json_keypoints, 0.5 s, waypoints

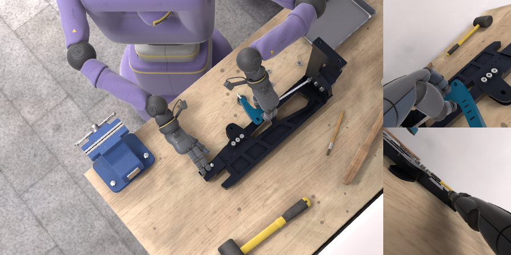R 671 168 -12, 33 25 -91, 73 54 41, 26, tips 51 88 63, 26 130 85, 7 130 85. L 557 380 100, -4 -5 -100, -74 -67 6, 11, tips 17 -25 105, 26 -52 106, 7 -52 106. Camera 1175 323 1672, -33 -9 -94, -4 100 -8
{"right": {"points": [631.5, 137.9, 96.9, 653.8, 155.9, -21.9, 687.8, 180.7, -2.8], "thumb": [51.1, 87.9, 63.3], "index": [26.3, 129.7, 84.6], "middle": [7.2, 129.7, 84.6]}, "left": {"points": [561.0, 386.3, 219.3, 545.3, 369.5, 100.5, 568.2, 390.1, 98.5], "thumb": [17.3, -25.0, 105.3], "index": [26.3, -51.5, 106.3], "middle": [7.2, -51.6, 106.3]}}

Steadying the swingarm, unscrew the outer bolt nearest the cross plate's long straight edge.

{"right": {"points": [635.0, 138.5, 84.6, 657.6, 156.0, -33.0, 681.1, 172.8, -21.9], "thumb": [51.1, 88.7, 63.5], "index": [23.3, 116.7, 97.5], "middle": [4.2, 116.7, 96.6]}, "left": {"points": [506.3, 336.5, 183.7, 555.9, 382.0, 83.8, 566.2, 393.8, 96.3], "thumb": [19.7, -61.0, 86.3], "index": [26.3, -26.5, 90.3], "middle": [7.2, -36.6, 98.3]}}
